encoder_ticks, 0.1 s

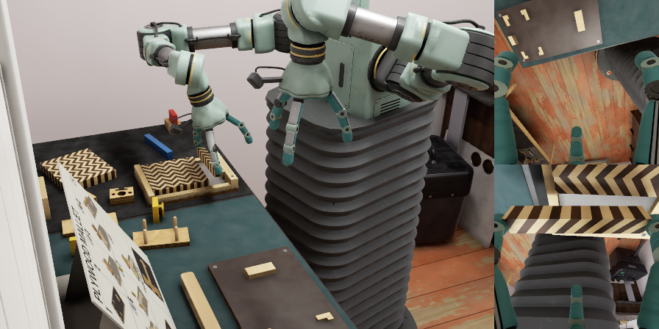R joints 85 37 -85 121 -108 107 4, 344 -110 98, -30 13 -94, -68 -72 12, 142, tips 0 -88 143, 76 45 143, -61 35 150. L joints 128 50 -102 98 -111 130 -89, 451 297 322, 0 0 -100, 0 -100 0, 142, tips 0 82 147, 71 -41 147, -71 -41 147. Torso joints 349. Base. Camera 1146 1043 812, -53 -70 -47, -80 60 0
3017,2470,1077,3420,819,3260,2096,142,0,-88,143,76,45,143,-61,35,150,3500,2618,885,3160,785,3527,1039,142,0,82,147,71,-41,147,-71,-41,147,349,0,0,2048

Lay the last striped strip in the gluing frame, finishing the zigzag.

2980,2546,1058,3466,797,3232,2078,133,-2,-78,147,69,33,148,-61,35,150,3499,2617,884,3159,784,3527,1038,142,0,82,147,71,-41,147,-71,-41,147,349,0,0,2048
